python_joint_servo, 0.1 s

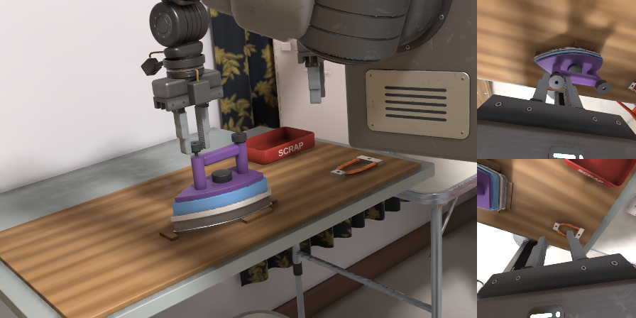R joints 115 33 -113 130 -70 11 162, 420 -221 961, 0 0 -100, 37 -93 0, 40. L joints 108 9 -110 102 -70 14 168, 492 69 938, 0 0 -100, -25 -97 0, 27. Torso joints 701. Base. Camera -222 796 1237, 62 -72 -31, -78 -62 -10
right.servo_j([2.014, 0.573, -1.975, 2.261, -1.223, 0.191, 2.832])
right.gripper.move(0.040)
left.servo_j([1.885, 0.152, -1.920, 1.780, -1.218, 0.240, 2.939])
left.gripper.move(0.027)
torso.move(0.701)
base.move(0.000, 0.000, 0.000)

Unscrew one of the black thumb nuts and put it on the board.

right.servo_j([2.005, 0.516, -1.955, 2.228, -1.220, 0.203, 2.861])
left.servo_j([1.916, 0.167, -1.902, 1.790, -1.235, 0.272, 2.926])
left.gripper.move(0.000)
